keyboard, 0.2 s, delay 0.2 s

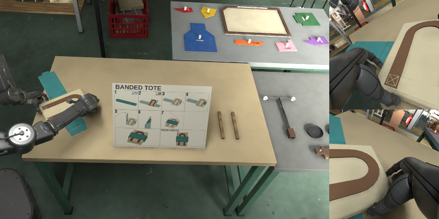R -314 1134 888, -30 95 7, 21 -1 98, 49, tips 12 -3 105, 12 78 106, 5 38 53, -9 36 47, -18 35 43. L -519 1133 883, 30 95 -6, -18 0 -98, 46, tips 12 1 105, 12 -76 104, 5 -38 53, -9 -36 47, -19 -35 42. Base. Camera 1157, 5 79 62, 100 -6 0

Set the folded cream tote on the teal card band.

R> z2 thumb 1 -2 0 index 0 2 -1 L> z3 thumb 1 2 1 index 0 -2 2
